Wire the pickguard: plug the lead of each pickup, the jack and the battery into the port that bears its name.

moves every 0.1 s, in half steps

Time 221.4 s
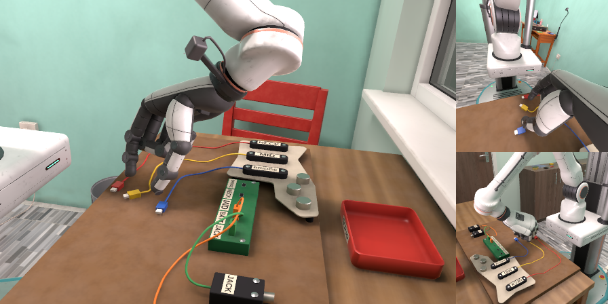C523 R471569390470592473434500575028t521532677i529602678m501560603r483557594l469556585e430454395

R496490504496526507500m500501501
R496490504496526507500
R497490506496522504500i498499500
R497494503497512503500
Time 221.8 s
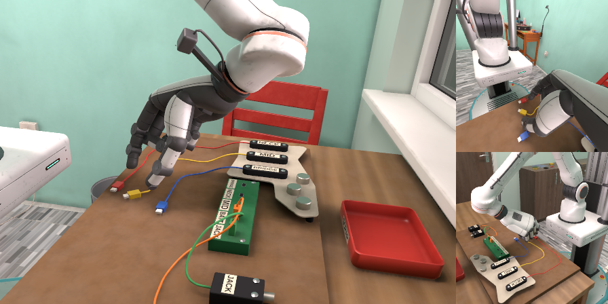C523 R470567391462589476448500585030t521531676i529603678m501560603r483557594l469556585e430455393

R497496500
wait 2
Ri501499500m499501501r499500500
Rt500494501i501506501
Rt500480503i500521502m500501501
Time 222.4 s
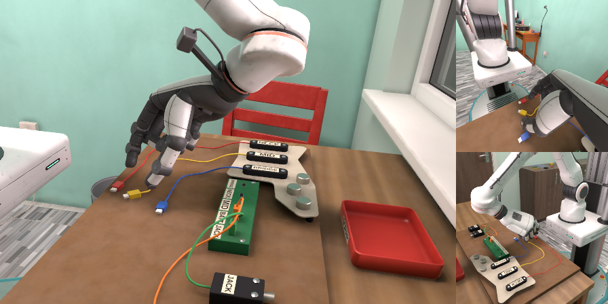C523 R470566391461589476448500585032t521530677i530605679m500560603r483557594l468556585e430455392

Rt500465501i498535500
Rt501466499i499535497m501501501r501500500
Rt500473496i498523496m500501501
Rm500501501
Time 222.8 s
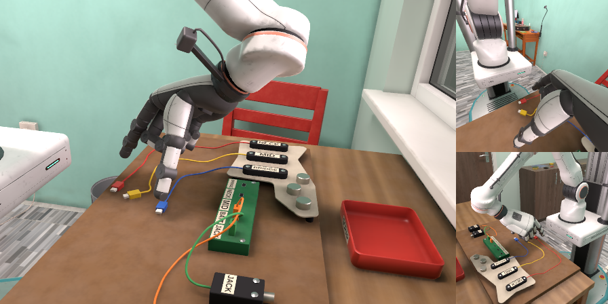C523 R470566391461589476448500585092t522490677i528645678m501561604r483557594l469556585e430455392

Ri497503498
Ri497501499
Rt500502500i496491501m501500501
Rt500507501i497486502
